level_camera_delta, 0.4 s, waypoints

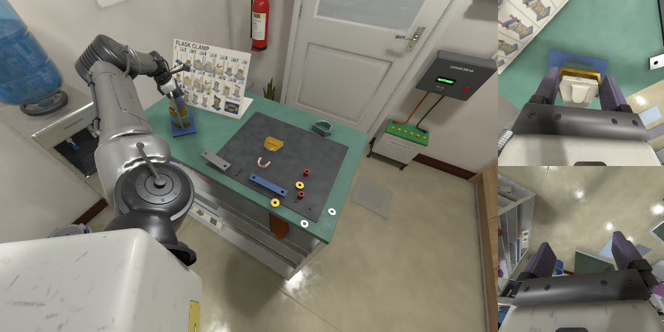R 357 376 -369, 0 100 0, 12 0 -99, 94. L -308 531 784, 33 94 11, 31 0 -95, 67. Base. Head 83 53. Camera 676, 0 80 61, 100 0 0

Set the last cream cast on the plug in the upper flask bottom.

R500500500 L501507500500500500490 B500500500 E500500
